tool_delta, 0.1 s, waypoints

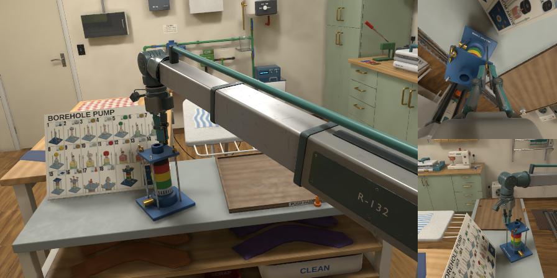R -174 367 1054, 0 100 0, 49 0 87, 6. Camera 581, -3 35 94, 100 8 0

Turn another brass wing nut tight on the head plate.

R500499500500500551502
